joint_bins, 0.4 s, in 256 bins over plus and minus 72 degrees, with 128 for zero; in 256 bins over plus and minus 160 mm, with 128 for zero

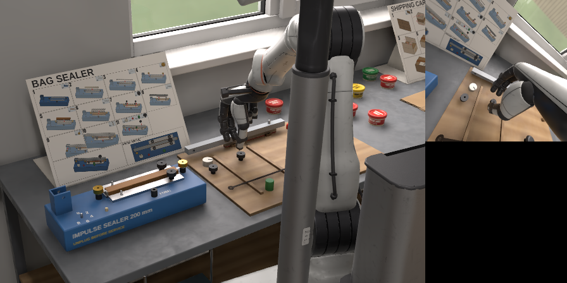R joints 14 6 117 15 24 -37, 622 -92 90, 0 0 -100, 100 -3 0, 31, tips 21 40 177, 34 92 178, 9 92 178, -14 57 94, -30 56 85. Torso joints 388. Base. Camera -729 631 887, 80 -39 -47, -43 -90 1

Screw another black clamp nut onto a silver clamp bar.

135 137 122 147 133 94 58 128 128 128 128 128 128 128 128 128 128 128 128 128 128 128 128 128 128 128
